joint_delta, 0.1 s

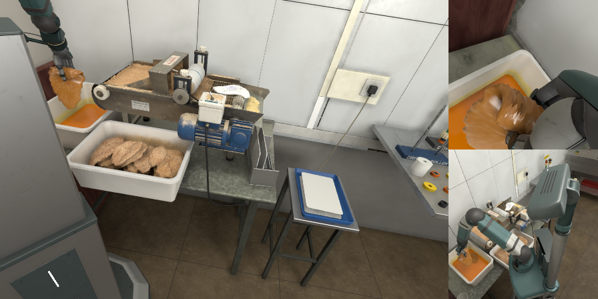R joints 35 41 108 6 2, 503 -291 1015, -17 15 -98, 78 -59 -22, 9, tips 17 37 122, 21 60 124, 4 63 125. Torso joints 815. Base. Camera -619 -56 1465, 53 -60 -60, -68 -72 12

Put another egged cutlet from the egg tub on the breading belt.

R502476478567443491t500506498i500495498m500497498 B500500500
